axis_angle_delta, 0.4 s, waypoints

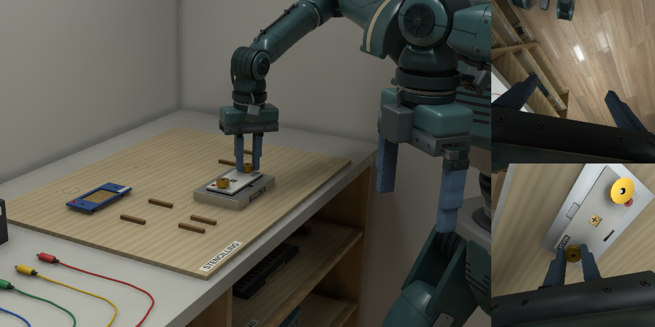R 276 -419 55, 0 0 -100, 100 -7 0, 24. L 342 238 246, 0 0 -100, 0 100 0, 110. Base. Camera 819 887 567, -36 -87 -34, -93 37 2

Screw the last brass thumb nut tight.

right position: 0.2 -0.1 0.1; rotation: -0.07 -0.36 -0.93 1.3; gripper: 3.6
left position: 0.0 0.0 0.0
base: 0.0 0.0 0.0
